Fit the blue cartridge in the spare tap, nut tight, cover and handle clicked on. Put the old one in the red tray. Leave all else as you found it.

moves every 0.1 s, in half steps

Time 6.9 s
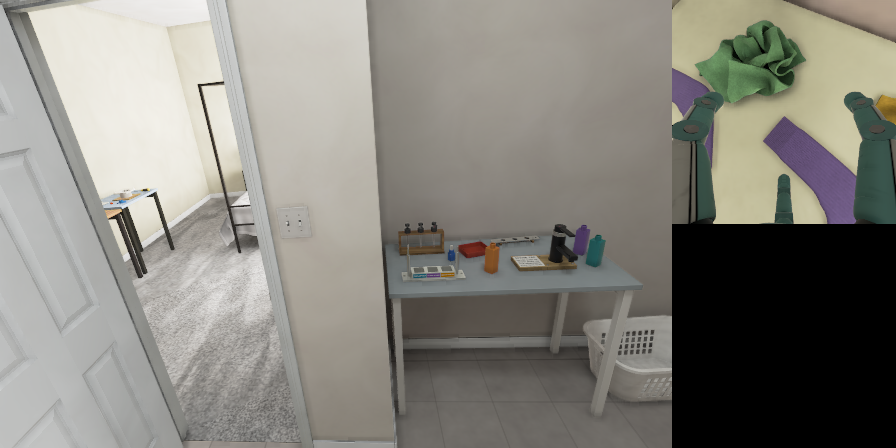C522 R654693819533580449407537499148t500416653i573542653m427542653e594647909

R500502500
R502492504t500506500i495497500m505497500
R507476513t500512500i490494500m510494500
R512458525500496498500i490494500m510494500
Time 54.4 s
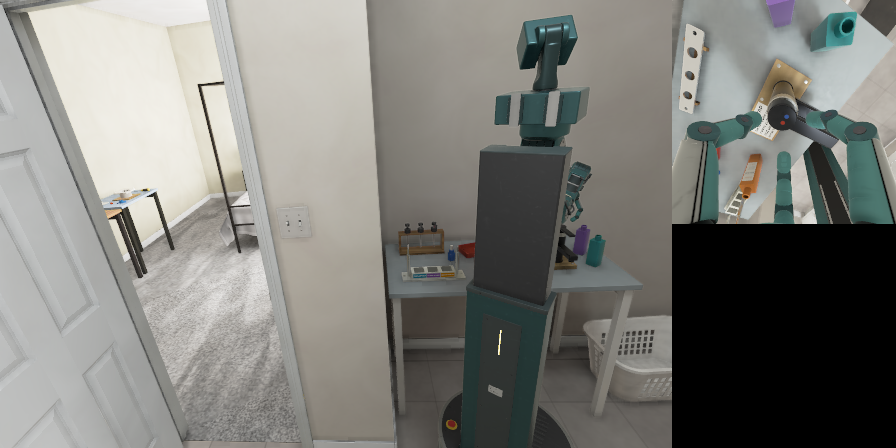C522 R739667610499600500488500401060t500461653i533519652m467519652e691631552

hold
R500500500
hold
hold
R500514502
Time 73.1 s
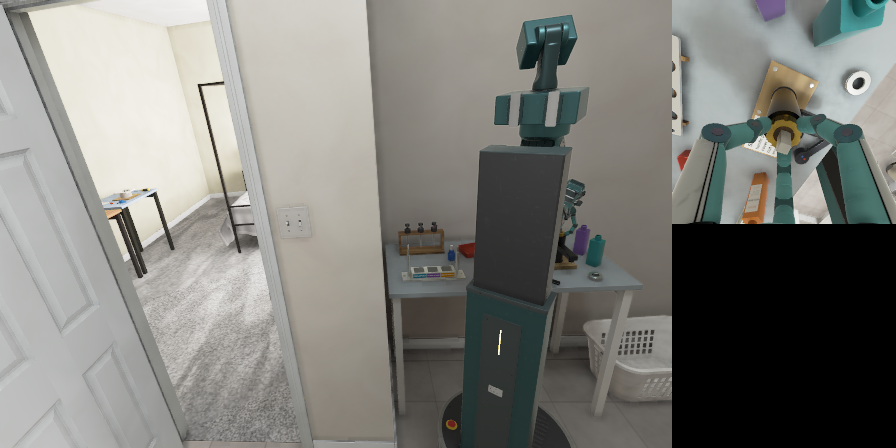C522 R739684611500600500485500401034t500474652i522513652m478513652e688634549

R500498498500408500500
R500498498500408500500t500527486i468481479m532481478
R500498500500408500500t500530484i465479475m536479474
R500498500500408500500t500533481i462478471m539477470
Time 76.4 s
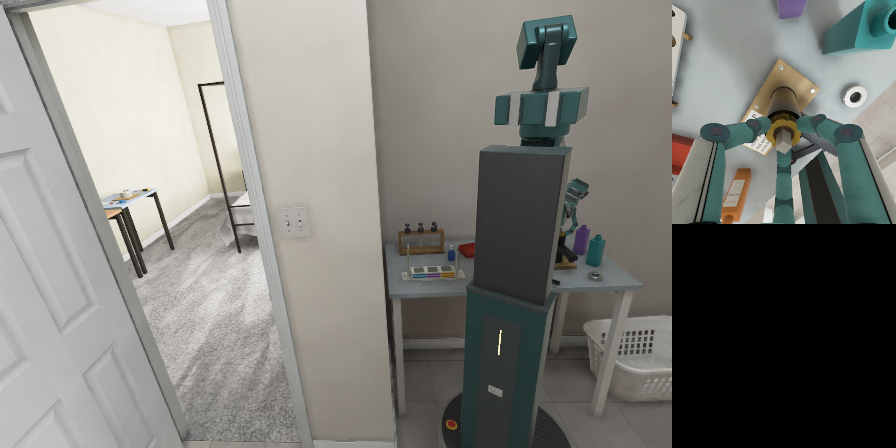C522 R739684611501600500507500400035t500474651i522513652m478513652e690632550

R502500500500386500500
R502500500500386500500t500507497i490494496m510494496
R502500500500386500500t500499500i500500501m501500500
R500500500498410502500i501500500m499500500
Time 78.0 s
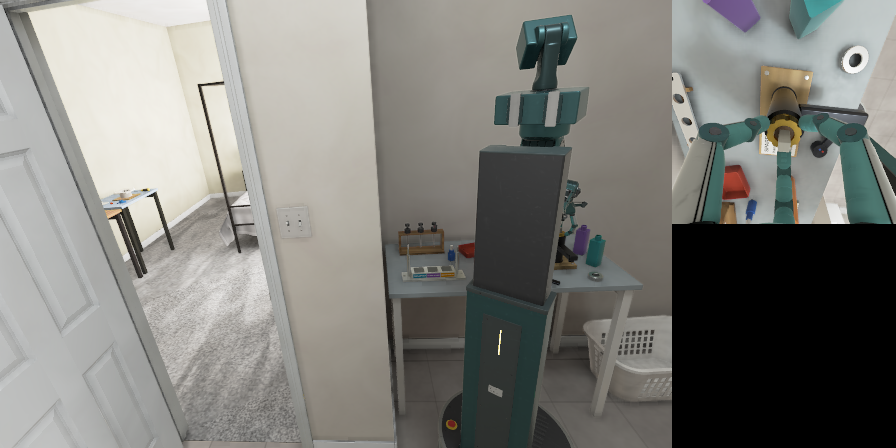C522 R739684611500600500449500414041t500472652i525514652m474515652e684635549

R500500498498432500500t500503499i496498499m504498499
R500500498500400502500t500510496i488493495m512493495
R500502498500388502500t500515493i482490491m518490491
R500500498500386502500t500516493i482490491m518490491
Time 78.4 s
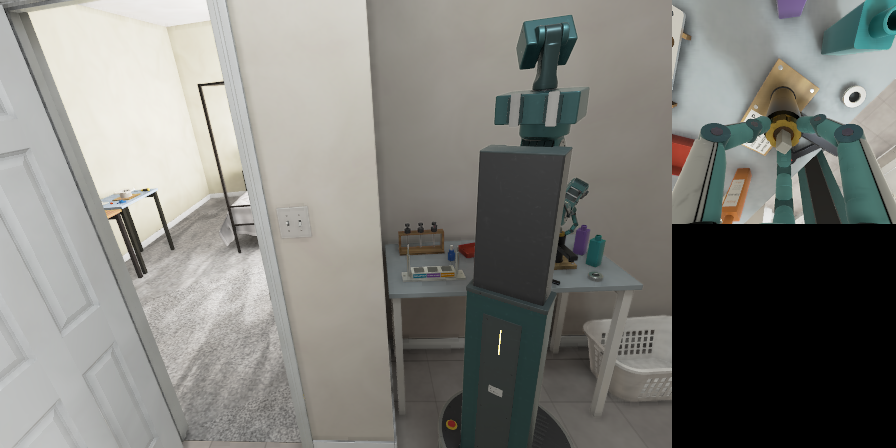C522 R739684611501600499507499400035t500474652i522513651m477513652e691632551

R500498500500386500500i482490491m519489491
R500498500500386502500t500508497i491495496m509494496
R500498498500386502500t500499500i500500501m500500501
R500498498500410502500i501501500m499501500
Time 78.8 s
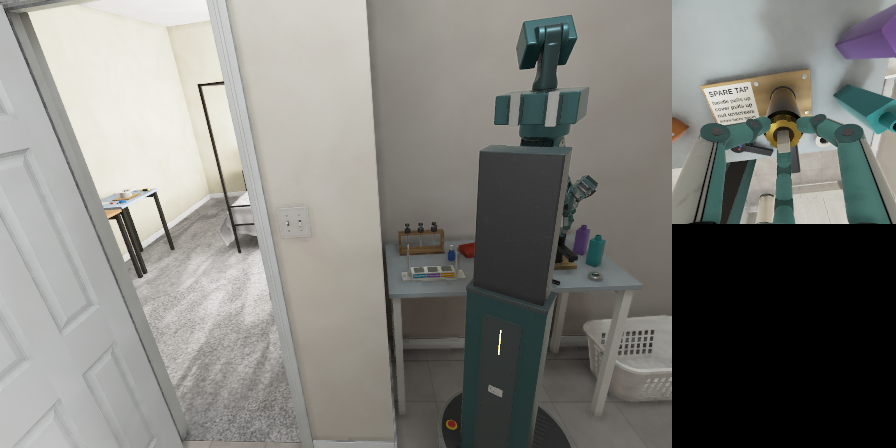C522 R739684611501600500578499438036t500473652i522513652m477513652e702619558

R500498500500454502500t500498500i501501500m498501500
R500500500500512502500t500498500i502501500m498501500
R500500498500568500500t500498500i502501500m498501500
R498500498500602500500t500496500i505503500m496502500
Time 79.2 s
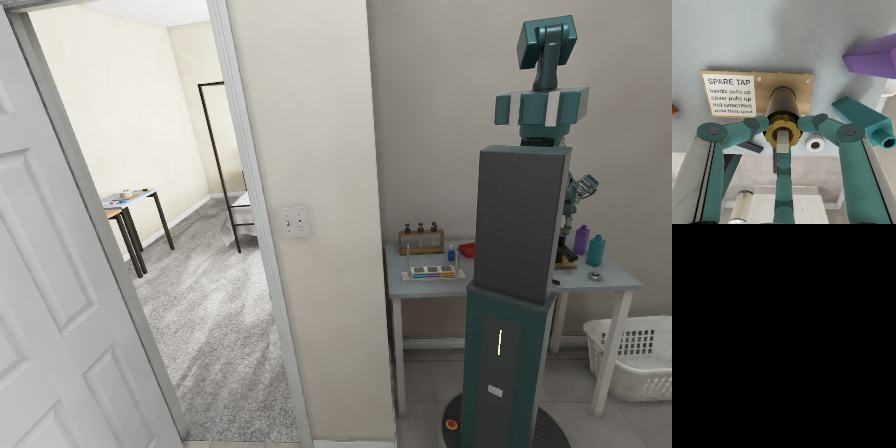C522 R740684611500600500577499437041t500470652i524514652m475515652e702619558

R498498498500612500500t500496500
R498498500500612500500
R498500500500612498500i502501501
R498502502502612498500t500504501i497498501m503498501
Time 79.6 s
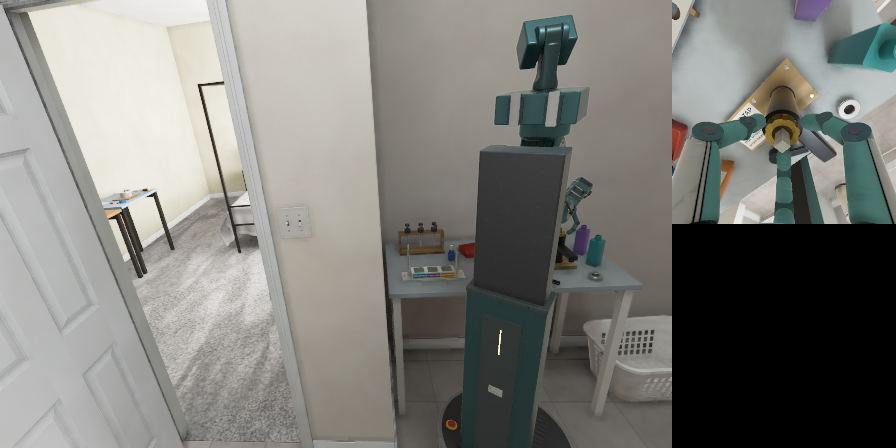C522 R740684610500600499507499400049t500467652i528516652m471517652e691632551

R498502502502614500500
R498500502502590500500t500504500i496497500m504498500
R500498502502544498500t500505500i496497500m505497500
R500500500500488500500t500508497i490494496m510494496
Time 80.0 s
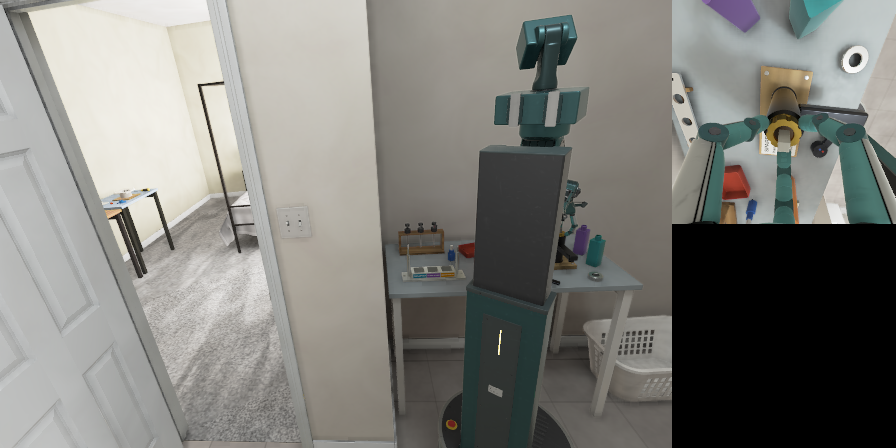C522 R739684611500600500449501414040t500471653i524514653m475514653e684636549

R500502500498434500500t500502500i498499500m502499500
R500502498498400500500t500505498i493496497m506496497
R500500498500386500500t500511496i486492494m514492494
R500500500500386502500t500516493i480488490m520489490
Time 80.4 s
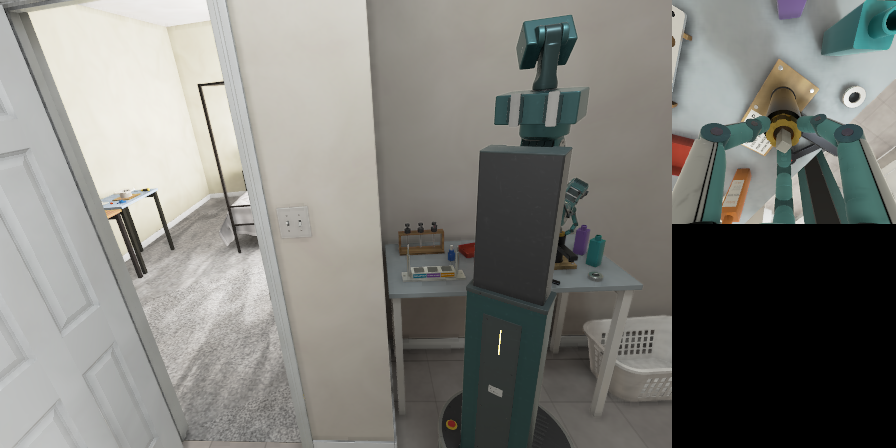C522 R739684611501600500508499400036t500473652i522513652m477513652e690632550

R502500500498386502500t500515494i482489491m518489491
R502500500498386502500t500507497i491495496m509495496
R502500500500386502500t500499500i501500500m499500500
R500500500500412502500t500498500i501501500
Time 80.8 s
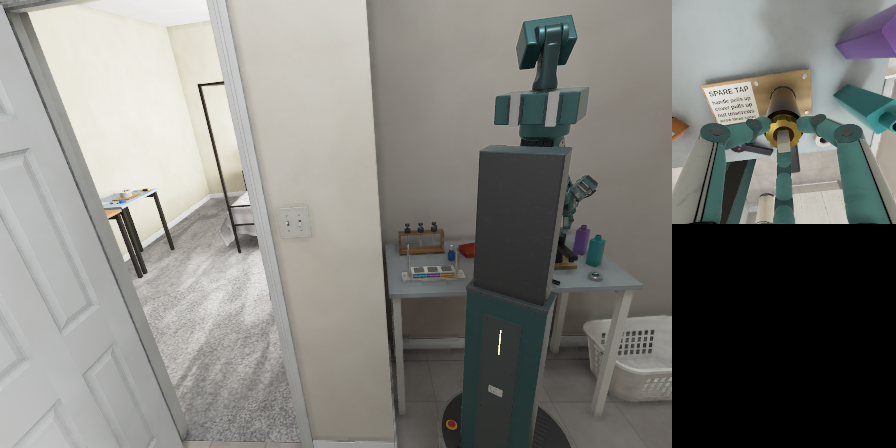C522 R739684611501600500578499438036t500473652i522513652m477513652e702619559

R500498500500456502500t500498500i502501500m498501500
R500500500500512500500t500498500i502501500m498501500
R500500498500566500500t500497500i503502500m498501500
R498500498500600500500t500495500i505503500m496503500
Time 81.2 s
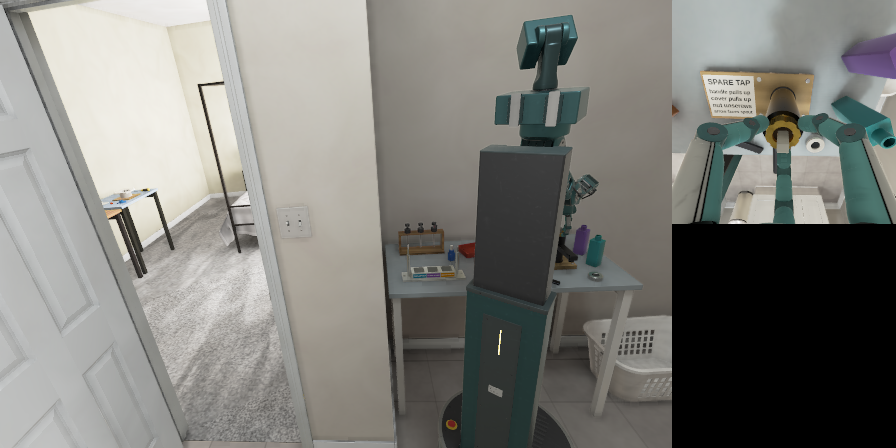C522 R740684611500600500577499436042t500470652i525514652m475515652e702619558

R498498498500612500500
R498500498500614500500
R498502500500614500500
R498502502500612498500t500504500i496498500m504498500
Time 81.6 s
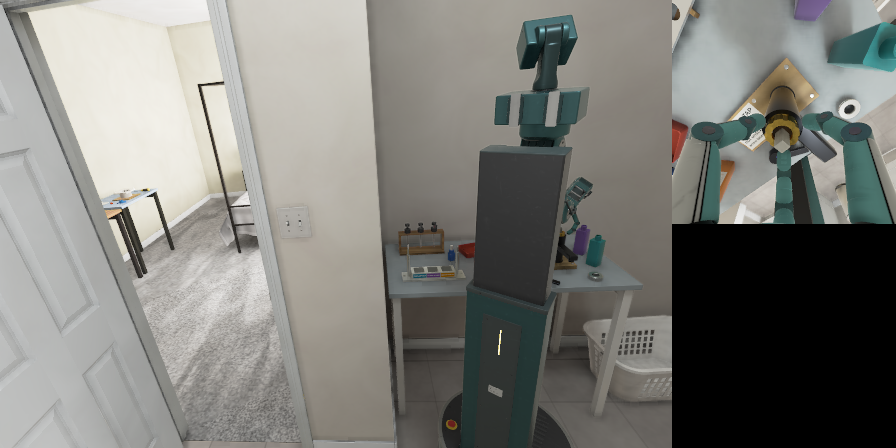C522 R739684610500600499506499400050t500466652i529517652m471517652e691632551

R498500502502612498500
R498498502502588498500
R500498502502546500500t500504500i496498500m504498500
Rm504498500
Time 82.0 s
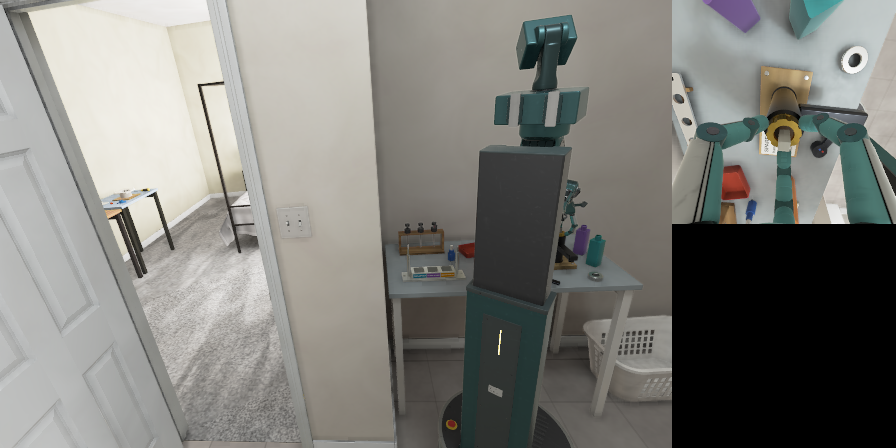C522 R739683611500600500449500414041t500471652i525514652m475514652e684636549

Rt500504500
Rt500505498i491495496m509495496
R500502500498474500500t500515494i480488490m520488490
R500502498498432500500t500521490i473484484m528484483
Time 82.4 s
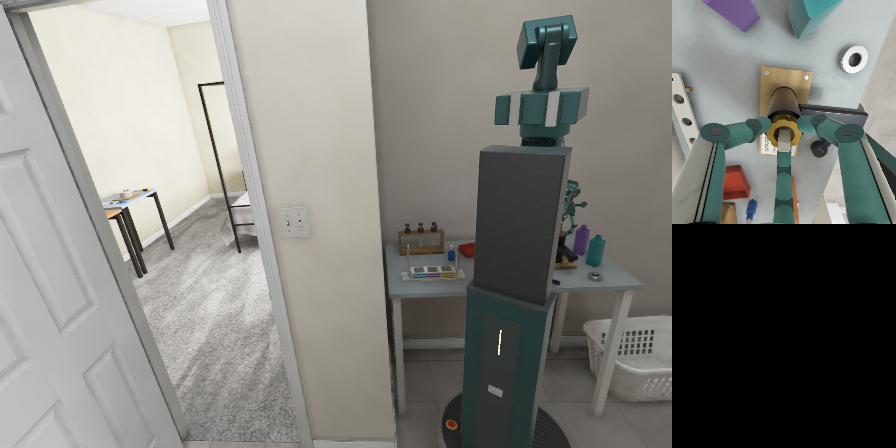C522 R739684611500600500454500411035t500474651i522513651m477513652e685635549

R500500498500400500500t500514494i481489490m520488490
R500500498500388500500t500512494i483490491m518490491
R500500498500386502500t500514494i481489490m520489490
R500500498500386502500t500516493i479488488m522487488
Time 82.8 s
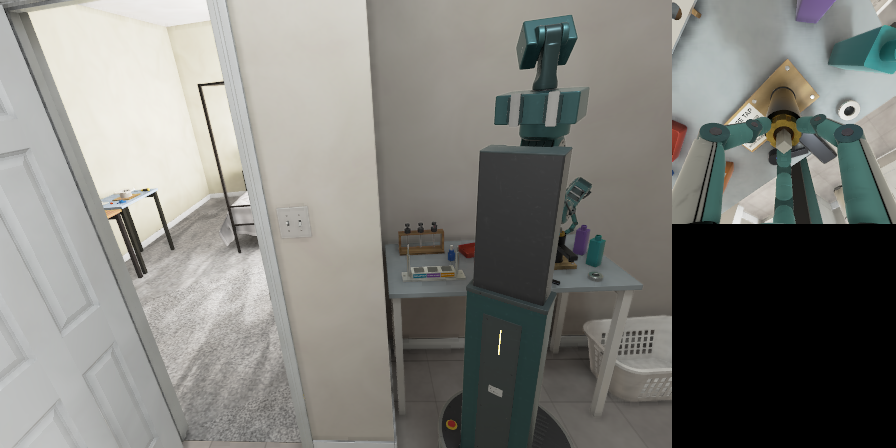C522 R739684611501600499528499404034t500474651i522513651m478513651e693630552

R500500500500386502500t500508497i489494495m512493495
R502500500498386502500t500500501i500500501m500500501
R500500498500410502500t500499500i501501500m499500500
R500500498500454502500t500498500i501501500m499501500
